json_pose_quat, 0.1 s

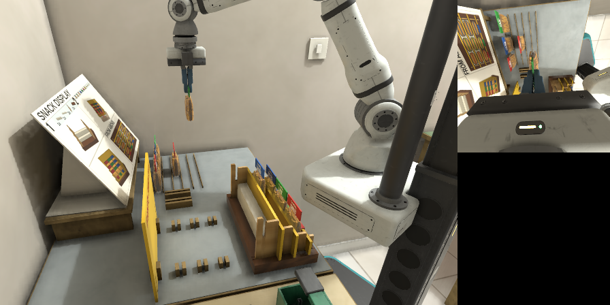R 481 392 318, 1 0 -100, -42 -91 -1, 2. Base. Camera -288 836 537, 70 -55 -45, -62 -79 0
{"arm": {"position": [0.481, 0.392, 0.318], "rotation": [0.002, -0.977, 0.214, -0.005], "gripper": 0.002}, "base": [0.000, 0.000, 0.000]}

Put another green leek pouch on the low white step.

{"arm": {"position": [0.425, 0.391, 0.326], "rotation": [0.000, -0.977, 0.215, -0.002], "gripper": 0.000}}
